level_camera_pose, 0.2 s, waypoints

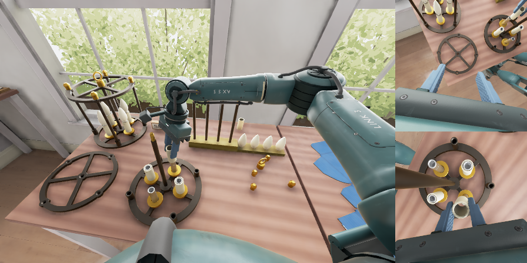R -90 368 324, -21 96 -16, -61 0 79, 29. L -511 157 241, 29 91 31, 72 0 -69, 64. Base. Camera 512, 0 66 75, 100 0 0
R477592331479596484439500579029 L372539310529591531572500431064 B500500500

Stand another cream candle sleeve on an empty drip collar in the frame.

R477593332479596484439500579025
